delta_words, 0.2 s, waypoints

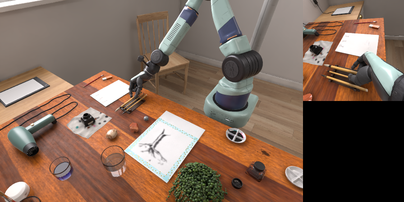R -111 567 733, -23 71 -67, -75 31 59, 8, tips 15 30 124, 16 63 125, 6 43 74, -10 40 66, -22 39 60. Camera 601, -2 64 77, 100 3 0

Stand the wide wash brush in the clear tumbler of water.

R down 7 tipaway 0 close 1t500500501i500500500m500500499r500500500l500500500
